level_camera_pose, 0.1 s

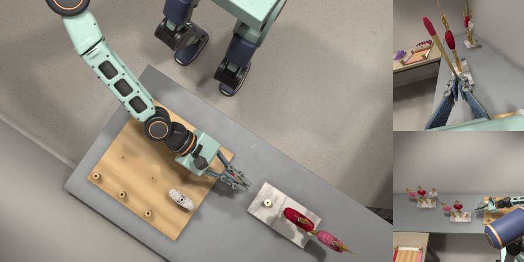R 120 1249 11, 75 45 -49, -55 1 -83, 4. Base. Camera 2158, 0 99 12, 100 0 0
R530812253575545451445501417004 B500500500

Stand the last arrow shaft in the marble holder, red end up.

R537810248574545450444501417000
